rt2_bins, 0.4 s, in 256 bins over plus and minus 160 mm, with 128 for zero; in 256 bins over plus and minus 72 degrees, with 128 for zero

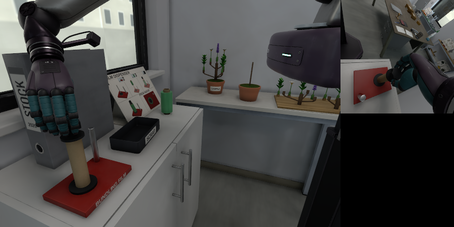R 574 149 180, 0 0 -100, -65 76 0, 34, tips 13 22 124, 21 71 125, 4 70 125, -12 66 122, -27 68 109. Base. Camera 293 467 344, 19 -91 -36, -98 -19 -1

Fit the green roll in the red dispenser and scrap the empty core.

0 128 127 126 128 128 91 140 123 104 134 129 145 131 127 139 130 128 133 128 128 133 128 128 128 128
